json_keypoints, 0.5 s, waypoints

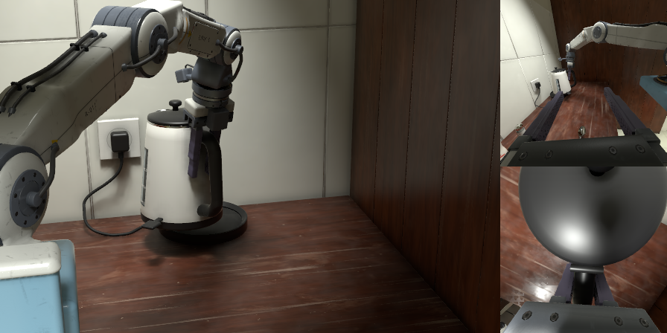R 817 -501 176, 17 11 -98, 38 -93 -4, 24. L 577 14 327, 19 -98 -7, -98 -19 2, 80. Camera -587 -282 705, 92 -20 -35, -22 -98 -1
{"right": {"points": [796.8, -515.0, 293.7, 809.0, -481.1, 177.2, 825.6, -521.6, 175.4]}, "left": {"points": [553.9, 131.4, 335.0, 528.1, 4.3, 327.4, 626.1, 23.8, 325.6]}}

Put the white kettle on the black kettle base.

{"right": {"points": [839.8, -503.1, 290.1, 867.5, -493.6, 173.3, 864.1, -513.3, 172.6]}, "left": {"points": [553.2, 131.9, 335.4, 527.4, 4.7, 327.9, 625.5, 24.2, 326.1]}}
